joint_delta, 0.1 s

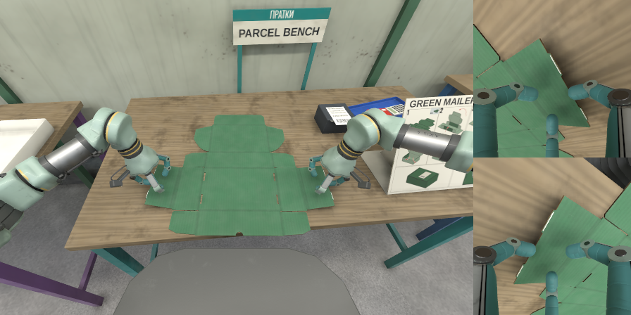R joints 79 53 -95 99 -114 81 111, 490 -268 32, 0 21 -98, 1 98 21, 46, tips 0 -34 134, 26 14 133, -26 14 133. L joints 54 47 -57 98 -140 110 98, 494 249 33, 0 -21 -98, 1 98 -21, 45, tips 0 33 134, 26 -15 133, -26 -15 133. Torso joints 356. Base. Head 0 48. Camera 105 0 589, 67 0 -75, 0 -100 0

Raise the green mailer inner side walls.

R525490506520502527519485t500508497i500500500m500500500 L530490495518502531516485t500494498i500500500m500500500 B500500500
